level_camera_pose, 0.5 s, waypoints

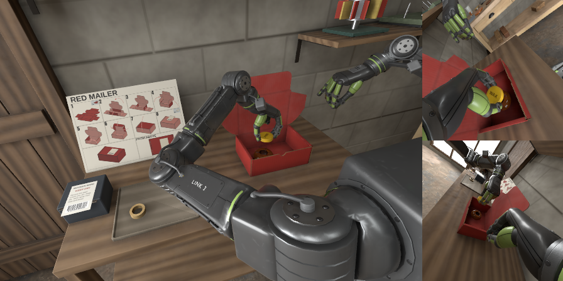R 393 336 644, -26 96 0, -96 -26 1, 0, tips 14 41 124, 21 51 126, 4 50 125, -12 51 122, -28 90 109. L 156 402 581, -1 100 -1, -94 -1 -34, 41, tips 15 -18 124, 24 -73 125, 6 -75 125, -10 -43 56, -22 -42 51. Base. Camera 1379, -4 57 82, 100 8 0
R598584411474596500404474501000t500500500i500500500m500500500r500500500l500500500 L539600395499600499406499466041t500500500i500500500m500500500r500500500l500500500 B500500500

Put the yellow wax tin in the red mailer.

Rt500503499i500496498m500499500 L560612401500600500404500473026t501485498i499507499m500507498
